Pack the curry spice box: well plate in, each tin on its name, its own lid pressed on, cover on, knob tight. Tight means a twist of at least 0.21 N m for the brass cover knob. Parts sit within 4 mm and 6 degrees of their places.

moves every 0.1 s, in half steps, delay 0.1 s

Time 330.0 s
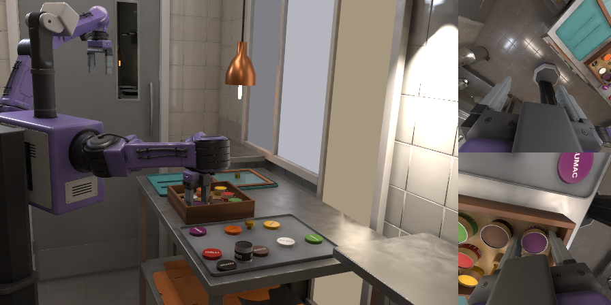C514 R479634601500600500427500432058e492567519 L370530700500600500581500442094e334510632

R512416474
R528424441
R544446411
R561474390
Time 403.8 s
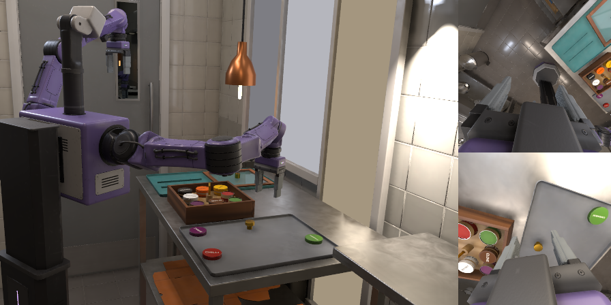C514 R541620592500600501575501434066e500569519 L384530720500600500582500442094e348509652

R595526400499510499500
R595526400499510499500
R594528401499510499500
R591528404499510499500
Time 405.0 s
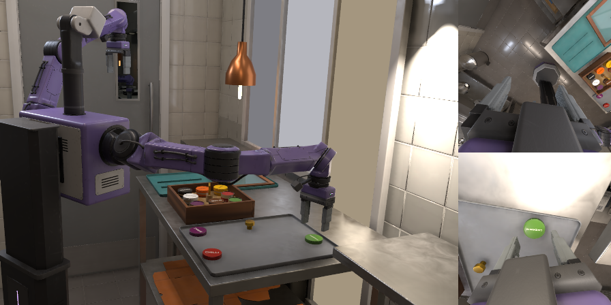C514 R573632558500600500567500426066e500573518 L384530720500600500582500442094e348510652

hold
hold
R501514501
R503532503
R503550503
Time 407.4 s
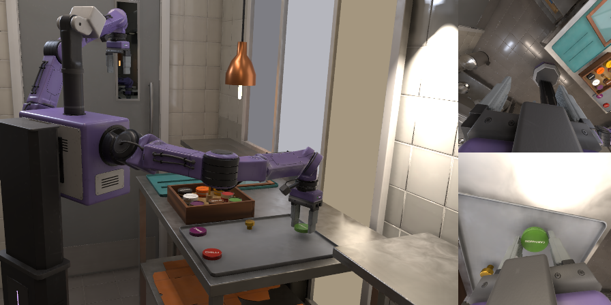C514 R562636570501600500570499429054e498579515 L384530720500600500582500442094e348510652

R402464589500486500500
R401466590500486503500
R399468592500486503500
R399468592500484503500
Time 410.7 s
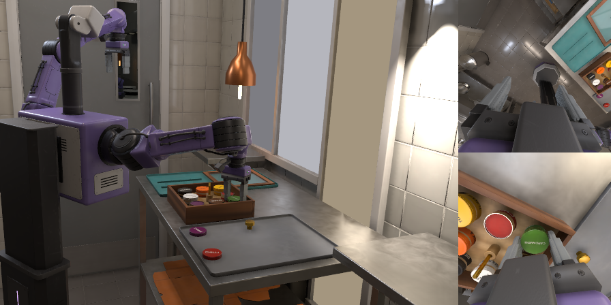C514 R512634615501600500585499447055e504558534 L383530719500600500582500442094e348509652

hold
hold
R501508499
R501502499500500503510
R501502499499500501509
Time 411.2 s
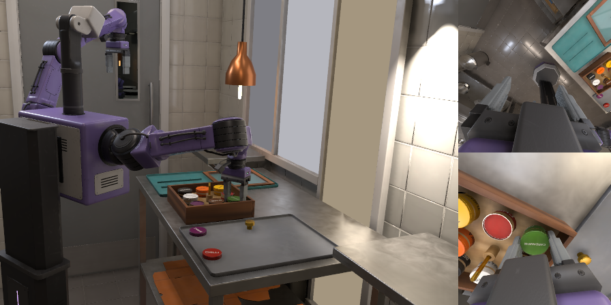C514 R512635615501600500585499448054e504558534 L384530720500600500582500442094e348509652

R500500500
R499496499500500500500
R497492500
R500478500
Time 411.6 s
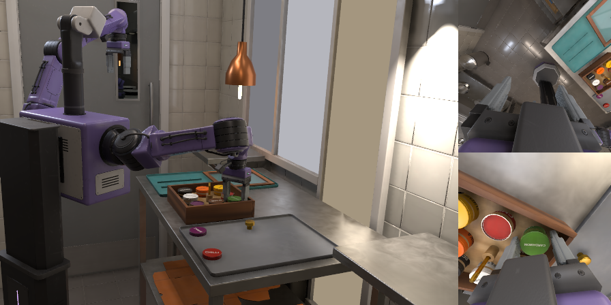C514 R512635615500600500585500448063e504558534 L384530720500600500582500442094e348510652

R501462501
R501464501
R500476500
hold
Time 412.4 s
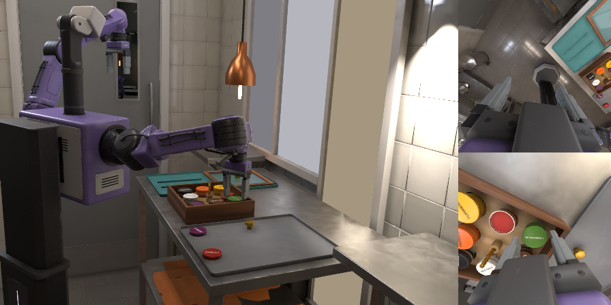C514 R513629615500600500585500448046e503557533 L384530720500600500582500442094e348509652

hold
hold
hold
R500508500
R500516500
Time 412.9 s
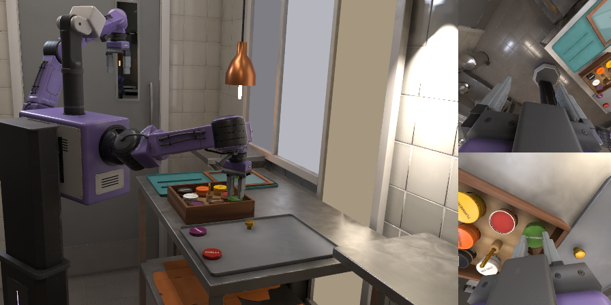C514 R513629615500600500585500448032e503557533 L384530720500600500582500442094e348509652

R500526500e504512504
R500530500
R499528499
hold
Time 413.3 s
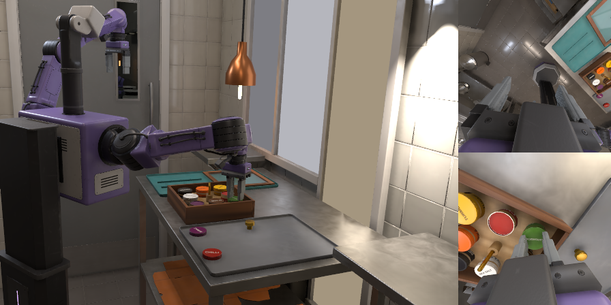C514 R513631615501600500585499448032e504558534 L383530719500600500582500442094e348509652

hold
hold
hold
R500498500
R500470500
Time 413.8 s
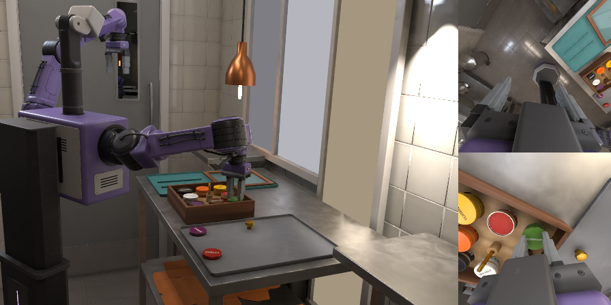C514 R513631615501600500585499448032e504558534 L383530719500600500582500442094e348509652

R500440500
R500412500
R499396499
R499390499e489470494
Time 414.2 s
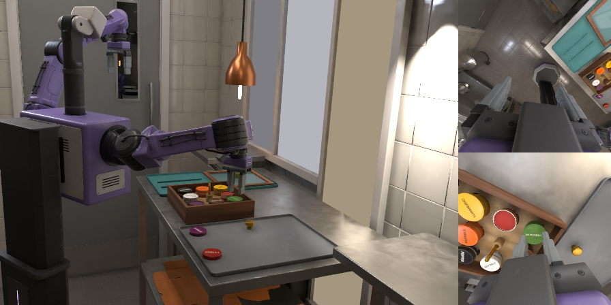C514 R513624615500600500585500448032e503556532 L384530720500600500582500442094e348510652

R500396500e490470501
R501410501e491472502
R501430501
R500450500
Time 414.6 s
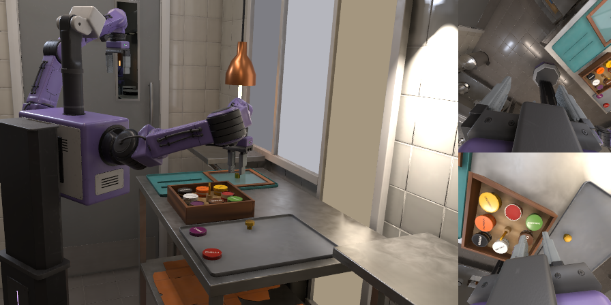C514 R513604615500600500585500448032e501550532 L384530720500600500582500442094e348509652

R500472500
R500488500
hold
hold
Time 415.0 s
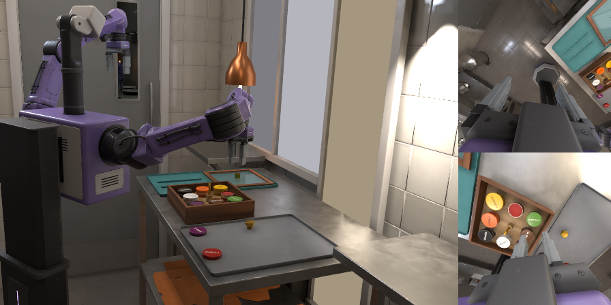C514 R513599615500600500585500448032e500548532 L384530720500600500582500442094e348509652

hold
hold
B500500495
B500500487
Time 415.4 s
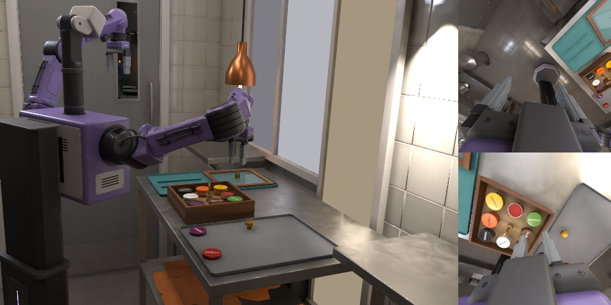C514 R513599615500600500585500447032e500548532 L384530720500600500581500442094e348509652

B500500477
B500500468
R502502496 L503498497 B500500459
L503498497 B499500451
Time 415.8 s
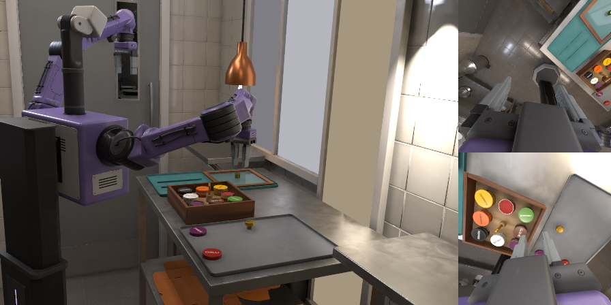C514 R515599605500600500581500442032e498548525 L394530719500600500577500437094e352509654

B499500444
L501500499 B499500437
R500498497 L501500499 B500500431
B500500425
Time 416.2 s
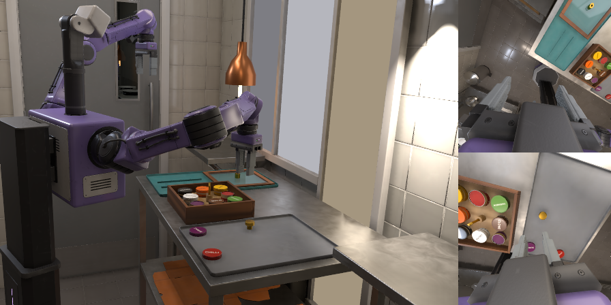C514 R518599581500600500570500429032e488548506 L418530713500600500566500424094e365509656

B499500421
B499500418
B499500416
B500500414
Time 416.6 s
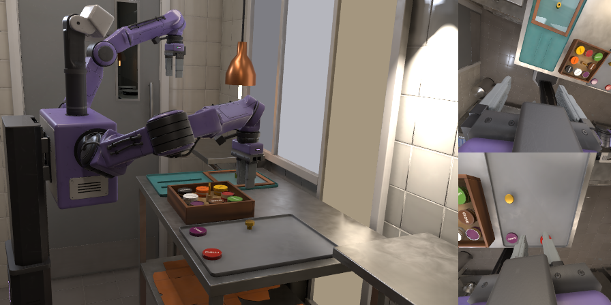C514 R516599547500600500552500415032e470549482 L450530699500600500547500411094e384509656

R499500499 L500500500 B499500414
B499500415
B499500417
B500500420
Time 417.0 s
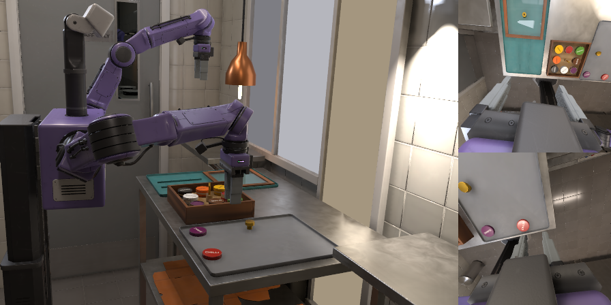C514 R505599513500600500530500404032e445549461 L478530677500600500523500403094e404510651

B499500424
R500500503 B499500430
B499500436
L497498503 B500500443
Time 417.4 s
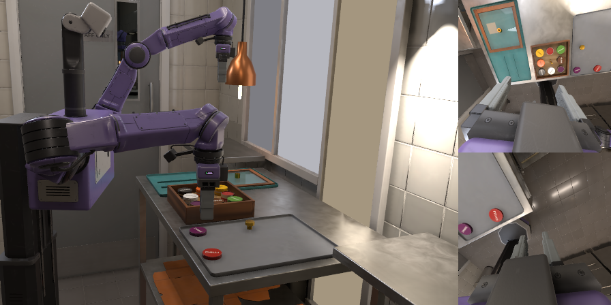C514 R489599486500600500508500400032e418549448 L498530652500600500502500400094e420510643

B500500450
R501500501 B500500458
B500500466
B500500475
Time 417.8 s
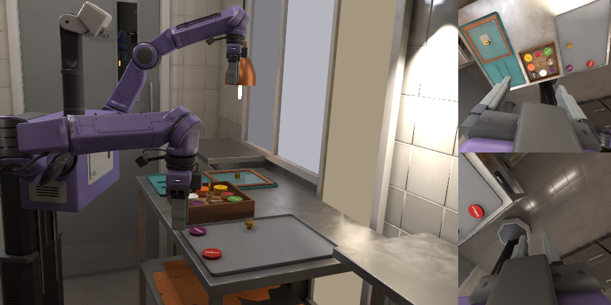C514 R475599470500600500493500400032e396549443 L508530633500600500487500401094e431509634

R501498504 L498500504 B500500485
hold
L500502506
hold
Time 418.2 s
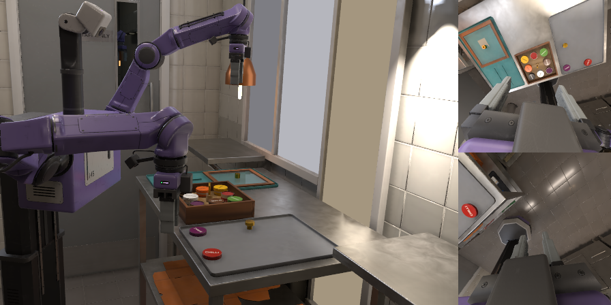C514 R472599468500600500491500400032e393548442 L509530630500600500484500401094e433509632

hold
hold
hold
Le502500511
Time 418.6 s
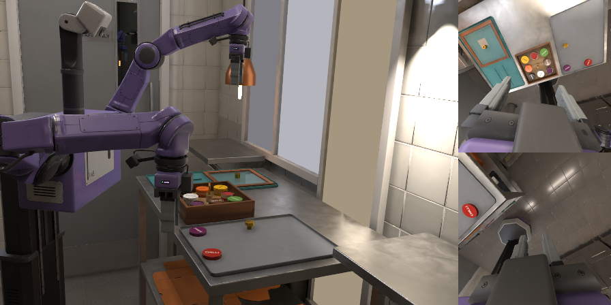C514 R472599468500600500491500400032e393548442 L509530630500600500484500401094e433509632

Le504504529
Le507506544
Le511510552
Le514514552
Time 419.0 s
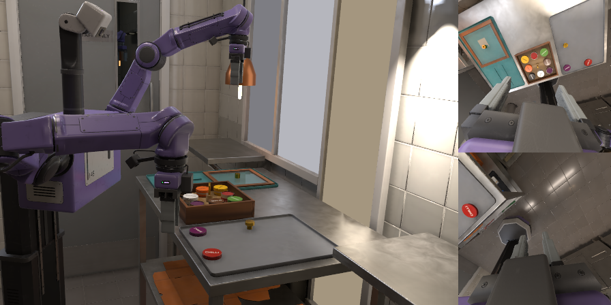C514 R472599468500600500491500400032e393548442 L509530630500600500484500401094e433510636

Le515516551
Le518520548
Le520522544
L500500500500500500472e523524538
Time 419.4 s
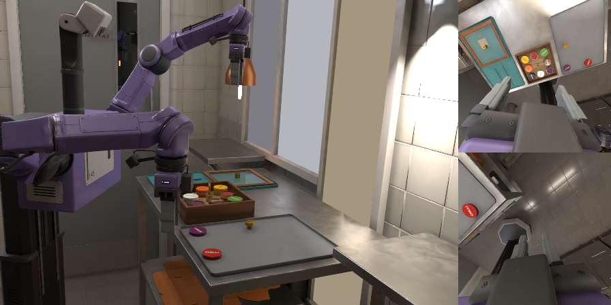C514 R473599468500600500491500400032e393548442 L509530630500600500484500401094e436512645

L498508494e516520536
L494522487500502500500
L486544472500506500500
L480564456500510500500
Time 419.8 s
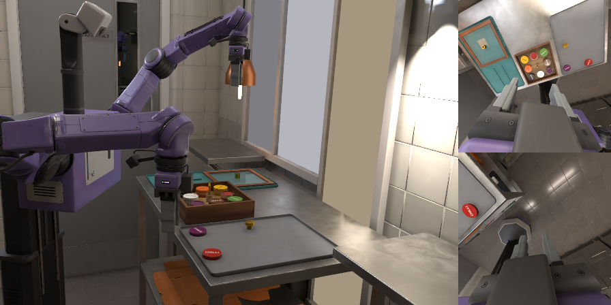C514 R473599468500600500491500400032e393548442 L509532629500600500484500401066e438516652

L474582443500512500500
L471594434500512500500e501522547
L470600430499514501500e510530545
L469602429499514501500e519534537
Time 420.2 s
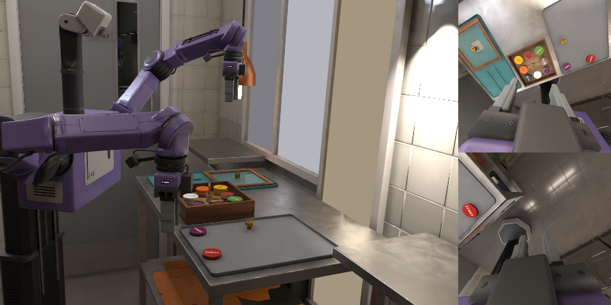C514 R472599468500600500491500400032e393548442 L505546619500600501477501403066e437518659

L469604429499514501500e521532527
L467604430500514500500e522528516
L467604430500514500500e524524509
L467604430497514500500
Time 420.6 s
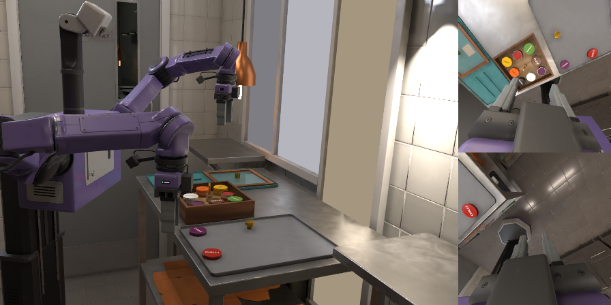C514 R472599468500600500491500400032e393548442 L499567605500600501468501405066e441525665

L469602429497514500500
L470604430499514501500
L469604429500514500500
L469604429500514500500
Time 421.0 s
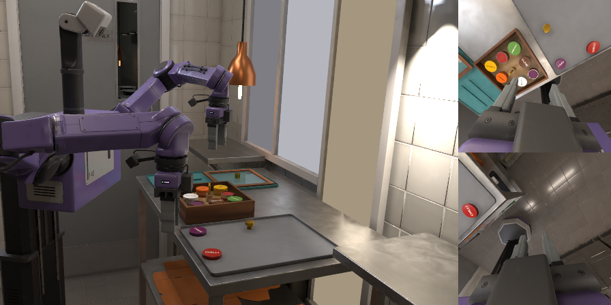C514 R472599468500600500491500400032e393548442 L494583594500600501461501408066e445527663

L469604429500514500500
L469604429499512501500
L469604431499512501500e543524452
L469604431497514500500e544528447
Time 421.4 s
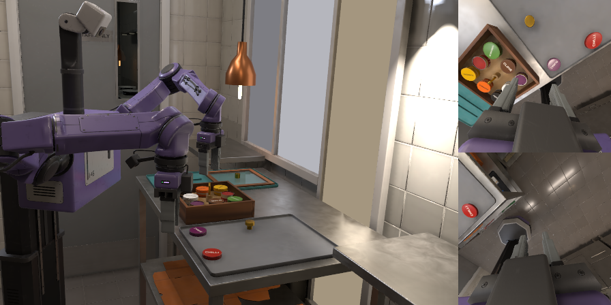C514 R472599468500600500491500400032e393548442 L488603580500600501453501412066e453530654

L471600434499514499500e544532445
L474596437499512499500
L479582449500510500500
L485564465
